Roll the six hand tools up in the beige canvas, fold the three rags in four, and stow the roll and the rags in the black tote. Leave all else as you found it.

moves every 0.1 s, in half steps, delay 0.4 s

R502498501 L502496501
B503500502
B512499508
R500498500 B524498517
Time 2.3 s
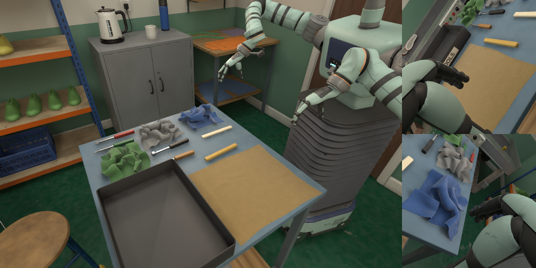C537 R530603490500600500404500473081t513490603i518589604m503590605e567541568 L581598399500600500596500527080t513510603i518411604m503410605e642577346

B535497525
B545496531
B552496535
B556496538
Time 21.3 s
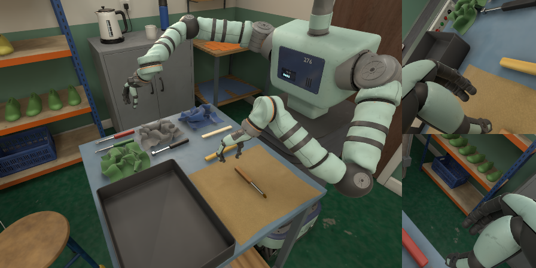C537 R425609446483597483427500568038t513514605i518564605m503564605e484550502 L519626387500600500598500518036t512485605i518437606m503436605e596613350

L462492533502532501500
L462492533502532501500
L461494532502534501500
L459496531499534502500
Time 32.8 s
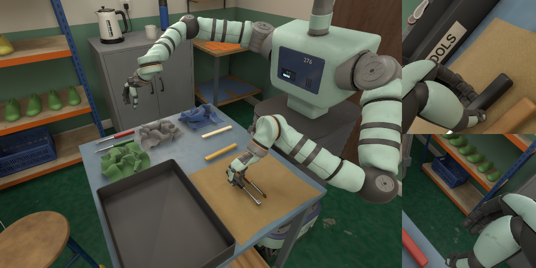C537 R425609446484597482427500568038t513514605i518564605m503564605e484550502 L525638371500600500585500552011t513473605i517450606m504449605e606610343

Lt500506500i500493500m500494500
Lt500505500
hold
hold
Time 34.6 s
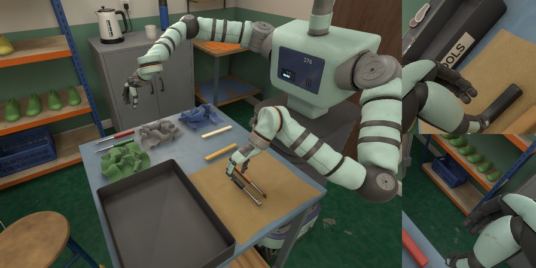C537 R425609446483597482427500568038t513514605i518564605m503564605e484550502 L525630372500600500587500550027t512481605i517440606m504441605e603607341

L493494529502532501500
L493492529500532500500
L493492529500532500500
L493494529500532500500
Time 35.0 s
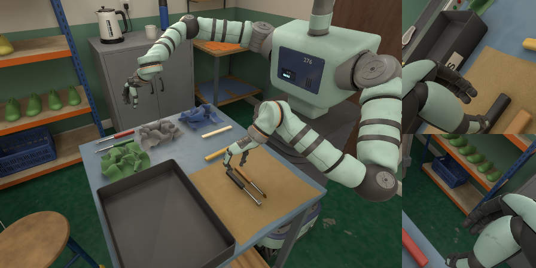C537 R425609446484597482427500568038t513514605i518564605m503564605e484550502 L523627377500600499595500531027t512481605i517440606m504441605e602605341

L495494530502532501500
L495492530502532501500
L495492527500532500500
L495494527500532500500
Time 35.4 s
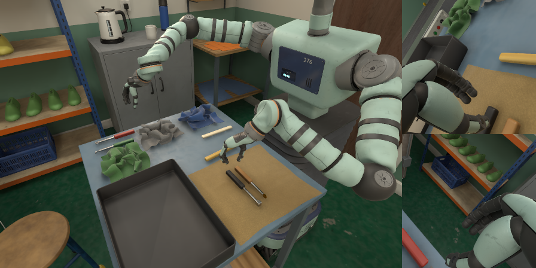C537 R425609446483597482427500568038t513514605i518564605m503564605e484550502 L521626384500600500600500507027t512481605i517440606m504441605e600604341

L493494529500532500500
L493492529500532500500
L493492529502532501500
L495496527502532501500
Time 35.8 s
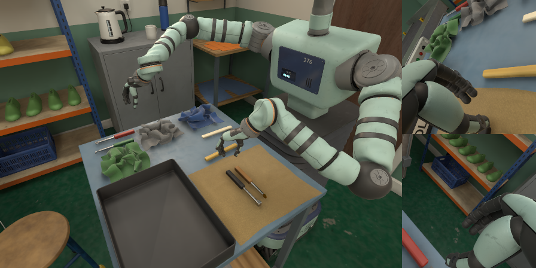C537 R425609446483597483427500568038t513514605i518564605m503564605e484550502 L520625390500600500598500482027t512481605i517440606m504441605e598603341

L496498528500532500500
L497500527500532500500
L497506527500532500500
L497508524500530500500
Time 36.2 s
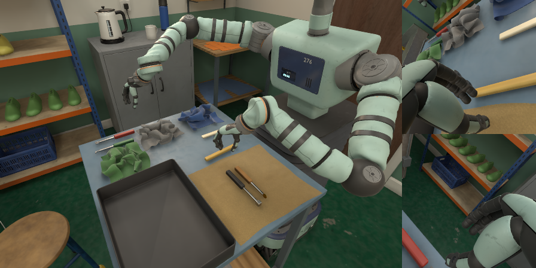C537 R425609446483597482427500568038t513514605i518564605m503564605e484550502 L518624396500600500591500458027t512481605i517440606m504441605e594602342

L498510522502530501500e484512518
L499510521502528501500e487512518
L500508519500524500500e486506515
L500504514500520500500
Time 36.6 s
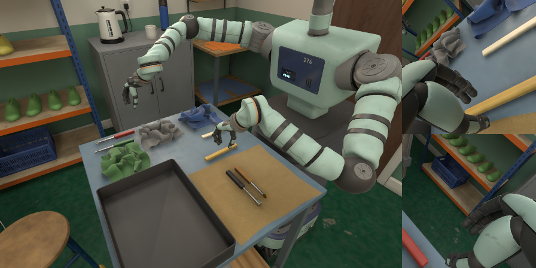C537 R425609446483597482427500568038t513514605i518564605m503564605e484550502 L516626402500600500578500437027t512481605i517440606m504441605e589602344

L502504511500514500500
L502502508500508500500
L501500503500504500500
hold
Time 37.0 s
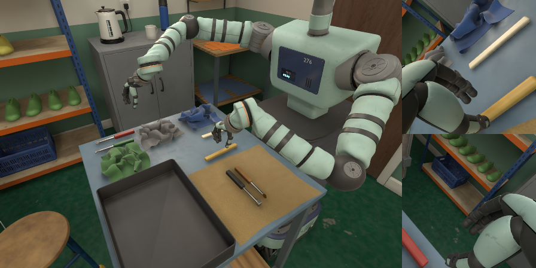C537 R425609446483597482427500568038t513514605i518564605m503564605e484550502 L516628407500600500563500422027t512481605i517440606m504441605e586603348

hold
L498500496t501501500m499499500
L489506491t501503500i501497500m499496500
L482512487
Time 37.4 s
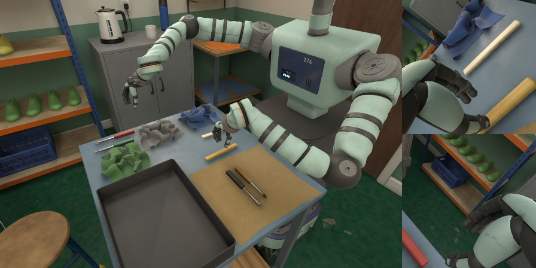C537 R425609446484597482427500568038t513514605i518564605m503564605e484550502 L515629409500600500556500417027t512481605i517440606m504441605e585604349

L477518483
L482524487
L491528492499500502500
L498524496
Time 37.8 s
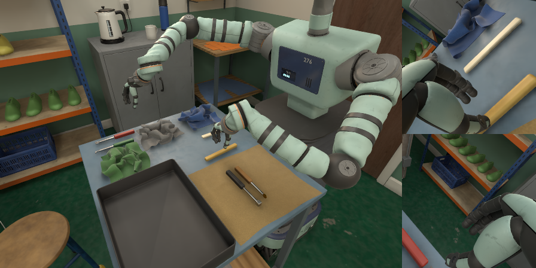C537 R425609446483597482427500568038t513514605i518564605m503564605e484550502 L513631407501600500556500417031t513482605i518439606m503439605e584604350

L503516499
L504508500
hold
hold
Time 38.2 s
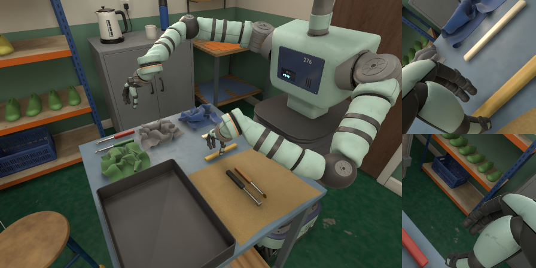C537 R425609446484597482427500568038t513514605i518564605m503564605e484550502 L510636405500600500556500417033t513483605i518437606m503437605e584606351

hold
Lt500493500i500507500m500505500
hold
Lt500493500i500507500m500505500
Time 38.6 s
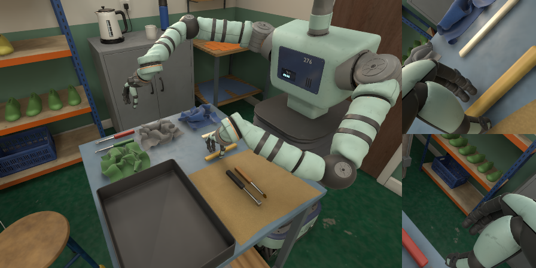C537 R425609446484597482427500568038t513514605i518564605m503564605e484550502 L510639405500600500556500417033t513483605i518437606m503437605e585607352

Lt500495500i500508500m500505500
Lt500495500i500507500m500505500
Lt500495500i500508499m500505500
Lt500499500i500503499m500505500
Lm500506500
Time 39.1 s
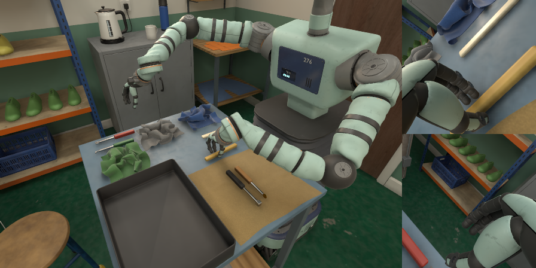C537 R425609446484597482427500568038t513514605i518564605m503564605e484550502 L510639405500600500556500417020t513476605i518445606m503442605e585607352

Lm500506500
Lt500492498i499505499m500501499
Lt501484495i499509497m501502498
Lt502478492i499513495m501504497
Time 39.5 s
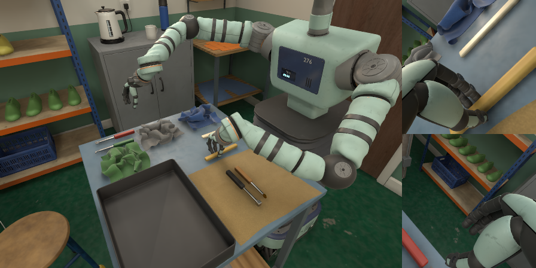C537 R425609446484597482427500568038t513514605i518564605m503564605e484550502 L510639405500600500556500417013t513475605i518449606m503449606e585607352

Lt502478492i499514494m501506497
Lm500507497
hold
hold
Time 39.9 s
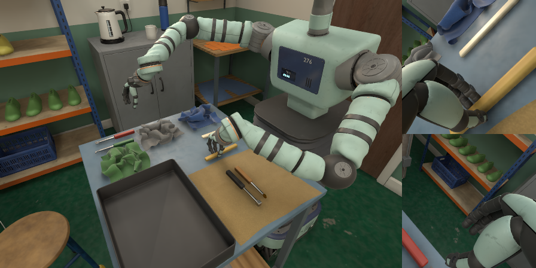C537 R425609446484597482427500568038t513514605i518564605m503564605e484550502 L510639405500600500556500417011t513474605i518450606m503449606e585607352

L503488499
L503476499
L504464498
L507458497500498500500
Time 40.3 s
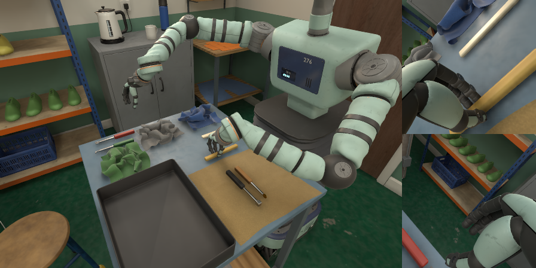C537 R425609446484597482427500568038t513514605i518564605m503564605e484550502 L510639405500600500556500417011t512474605i518451606m503450605e585607352

L510462492500490500500
L514468485500480500500
L517476480500472500500e522500483
L519486477500468500500
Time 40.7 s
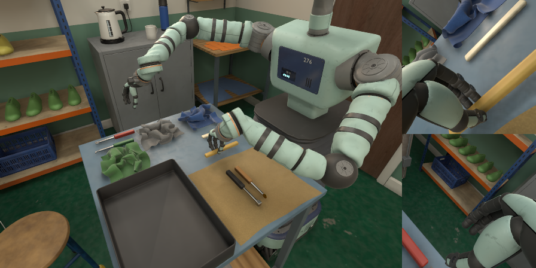C537 R425609446484597482427500568038t513514605i518564605m503564605e484550502 L510633404500600500556500417011t512474605i518451606m503450605e584605350

L520490475500468500500
L522490476500468500500
L522490476500466500500
L520490475500466500500
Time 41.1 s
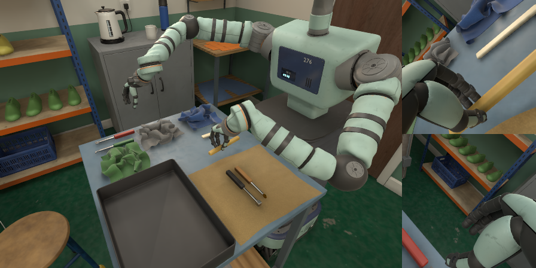C537 R425609446484597482427500568038t513514605i518564605m503564605e484550502 L513628401500600500570500428011t512474605i518451606m503450605e587602346

L519490477500468500500
L521490478500468500500
L520490475500466500500
L520490475500466500500
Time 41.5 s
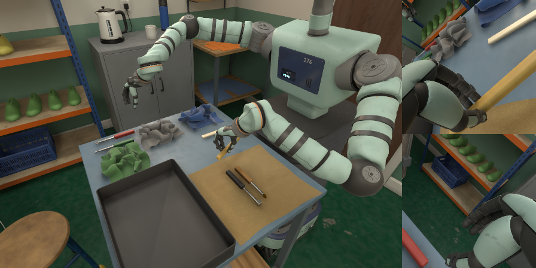C537 R425609446484597482427500568038t513514605i518564605m503564605e484550502 L517626395500600500586500448011t512474605i518451606m503450605e594602342

L521494471500468500500
L520496468501468498500
L520498468501466498500e522502495
L520500465500466500500e521504497
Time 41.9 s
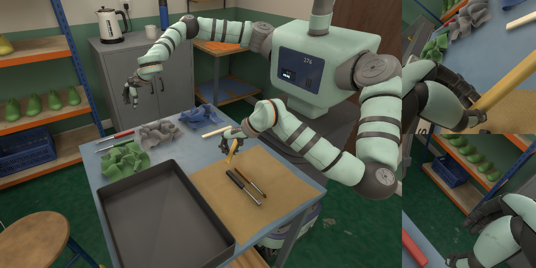C537 R425609446484597482427500568038t513514605i518564605m503564605e484550502 L521624390499600500596500472011t512474605i518451606m503450605e599601339

L521498463498466499500e520500494
L521498466498468499500t504479493
L520500465500468500500
L520500465500466500500
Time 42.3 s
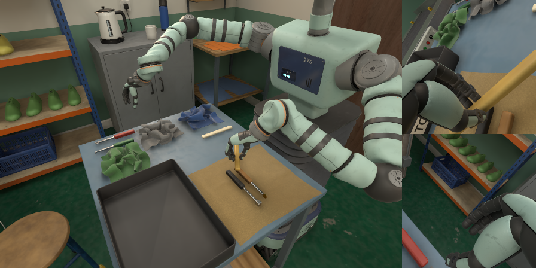C537 R425609446484597482427500568038t513514605i518564605m503564605e484550502 L526624383500600501600500497011t512474605i518451606m503450605e604601337

L520498465498466499500
L520498465498468499500
L519500467500470500500
L519502470500472500500
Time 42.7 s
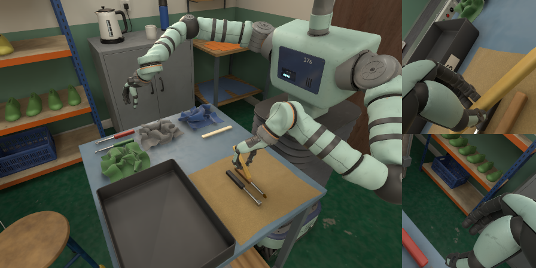C537 R425609446484597482427500568038t513514605i518564605m503564605e484550502 L530625373500600501597500526010t513473605i518451606m503450605e611600335

L515512476500480500500
L510522485500488500500
L507522493
L504518498497500501500
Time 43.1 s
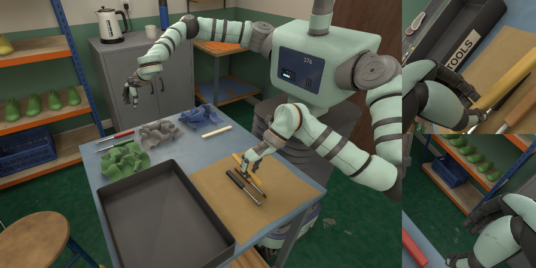C537 R425609446484597482427500568038t513514605i518564605m503564605e484550502 L534625367500600501589500546010t514473605i518451606m503450605e613599334

L503508499
L502500501500500500500
L502498501
hold
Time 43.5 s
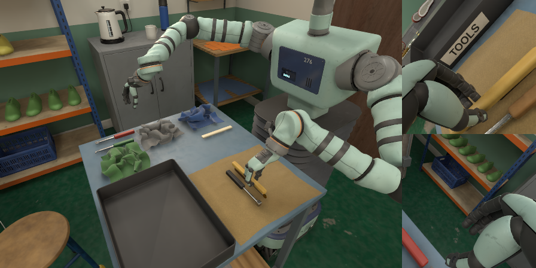C537 R425609446483597483427500568038t513514605i518564605m503564605e484550502 L536630363500600501585500552010t514473605i518451606m503450605e617601335

hold
L502502501
L502508501
L502514501t502479492
L501514503
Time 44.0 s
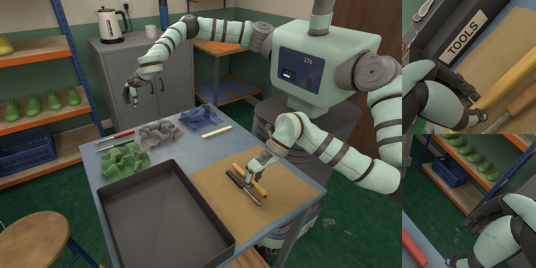C537 R425609446483597483427500568038t513514605i518564605m503564605e484550502 L536631363500600500585500552010t514473605i518451606m503450605e617602335

L501512503
L501510503
L502506501
hold
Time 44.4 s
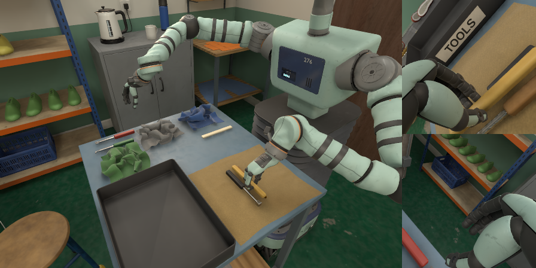C537 R425609446483597483427500568038t513514605i518564605m503564605e484550502 L536634363500600500585500552010t513473605i518451606m503450605e618603336

hold
hold
Lt501489497i499507498m500503499
Lt500501500i500501500m500501500
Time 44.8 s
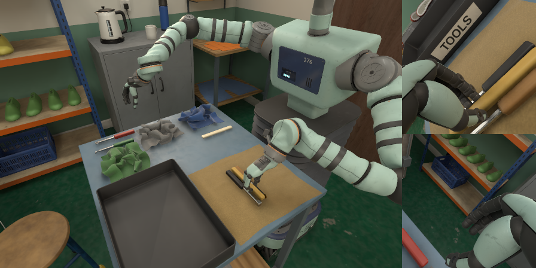C537 R425609446483597483427500568038t513514605i518564605m503564605e484550502 L535636364500600500585500552010t513473605i518450606m503450605e619604337

Li500499500m500499500
Lt500501500i500499500m500498500
Lt500501500i500498500m500497500
Lt500502500i500497500m500497500
Lt500504499i500494499m500496499
